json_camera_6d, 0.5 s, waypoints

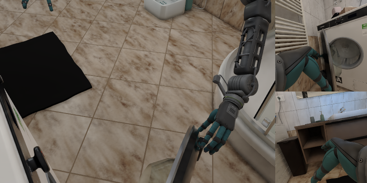R -467 -398 1138, -5 100 -4, -96 -6 -28, 96, tips 15 -12 123, 21 106 124, 4 106 125, -13 107 122. L 207 144 770, -59 74 32, 16 -28 95, 96, tips 15 12 123, 21 -106 124, 4 -106 125, -13 -107 122. Camera 1207, -1 -68 -73
{"right": {"position": [-0.467, -0.398, 1.138], "rotation": [0.286, -0.021, -0.958, -0.957, -0.060, -0.284], "gripper": 0.096, "thumb": [0.015, -0.012, 0.123], "index": [0.021, 0.106, 0.124], "middle": [0.004, 0.106, 0.125], "ring": [-0.013, 0.107, 0.122]}, "left": {"position": [0.207, 0.144, 0.770], "rotation": [-0.791, -0.610, -0.050, 0.155, -0.280, 0.947], "gripper": 0.096, "thumb": [0.015, 0.012, 0.123], "index": [0.021, -0.106, 0.124], "middle": [0.004, -0.106, 0.125], "ring": [-0.013, -0.107, 0.122]}}

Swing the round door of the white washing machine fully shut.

{"right": {"position": [-0.467, -0.398, 1.138], "rotation": [0.285, -0.021, -0.958, -0.957, -0.060, -0.283], "gripper": 0.096, "thumb": [0.015, -0.012, 0.123], "index": [0.021, 0.106, 0.124], "middle": [0.004, 0.106, 0.125], "ring": [-0.013, 0.107, 0.122]}, "left": {"position": [0.097, 0.123, 0.798], "rotation": [-0.764, -0.637, 0.102, 0.263, -0.163, 0.951], "gripper": 0.096, "thumb": [0.015, 0.012, 0.123], "index": [0.021, -0.106, 0.124], "middle": [0.004, -0.106, 0.125], "ring": [-0.013, -0.107, 0.122]}}
